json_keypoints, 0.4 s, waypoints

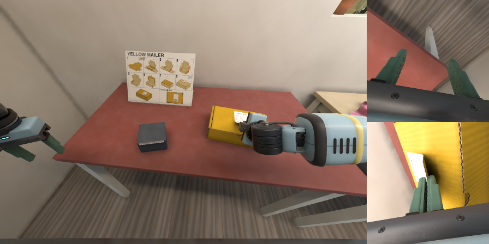R 570 -270 106, 79 -22 -57, -55 16 -82, 2. L 400 429 155, -1 1 -100, -34 94 1, 68. Base. Head 0 46. Camera 207 0 494, 69 0 -72, 0 -100 0
{"right": {"points": [475.4, -244.3, 174.4, 576.5, -272.1, 114.8, 564.2, -268.4, 96.5]}, "left": {"points": [401.3, 427.9, 275.1, 385.6, 470.1, 155.5, 415.2, 387.7, 154.6]}, "base": [0.0, 0.0, 0.000], "head": [0.001, 0.803]}

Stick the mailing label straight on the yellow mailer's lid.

{"right": {"points": [472.9, -242.6, 171.8, 577.1, -271.7, 117.1, 558.4, -266.1, 89.2]}, "left": {"points": [401.1, 428.0, 275.2, 385.5, 470.2, 155.7, 415.1, 387.8, 154.8]}, "head": [-0.001, 0.803]}
